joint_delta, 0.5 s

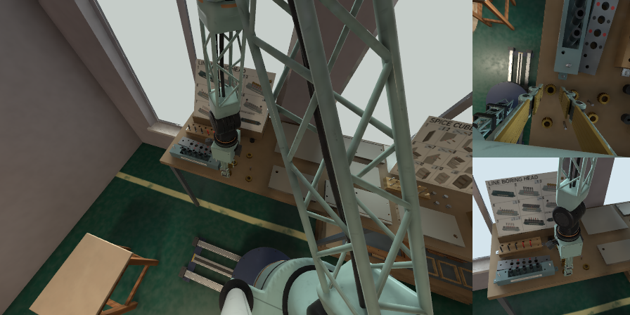R joints -46 42 132 2 6 -47, 420 406 45, 0 1 -100, 100 1 0, 44. Torso joints 225. Base. Camera 46 233 781, 52 18 -84, 33 -94 0

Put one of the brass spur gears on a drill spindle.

R499510500492491508500
